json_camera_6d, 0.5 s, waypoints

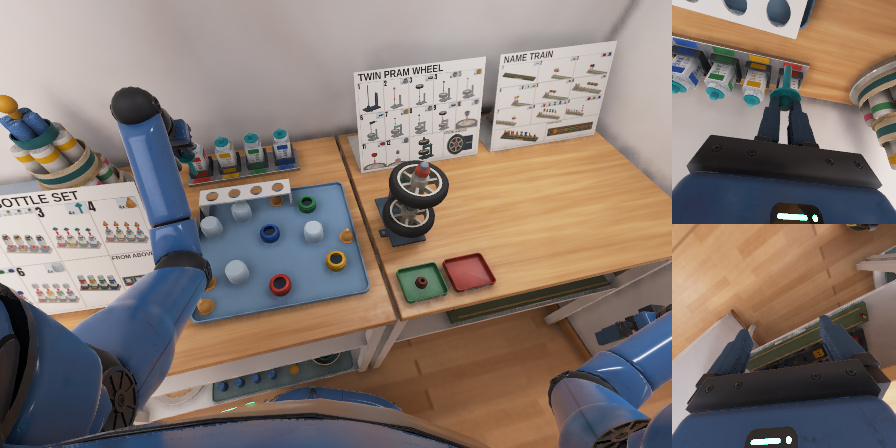R 679 274 708, 0 57 82, -99 -10 7, 94. L -391 -186 775, -11 11 99, -97 19 -13, 16. Base. Head 7 55. Camera 1509, 0 -57 -82
{"right": {"position": [0.679, 0.274, 0.708], "rotation": [-0.123, 0.812, -0.571, -0.992, -0.101, 0.071], "gripper": 0.094}, "left": {"position": [-0.391, -0.186, 0.775], "rotation": [0.206, 0.975, -0.085, -0.972, 0.194, -0.134], "gripper": 0.016}, "base": [0.000, 0.000, 0.000], "head": [0.124, 0.959]}

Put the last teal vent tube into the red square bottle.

{"right": {"position": [0.679, 0.274, 0.708], "rotation": [-0.123, 0.812, -0.570, -0.992, -0.101, 0.071], "gripper": 0.094}, "left": {"position": [-0.441, -0.286, 0.844], "rotation": [0.191, 0.979, -0.078, -0.975, 0.180, -0.127], "gripper": 0.009}, "base": [0.000, 0.000, 0.000], "head": [0.123, 0.959]}
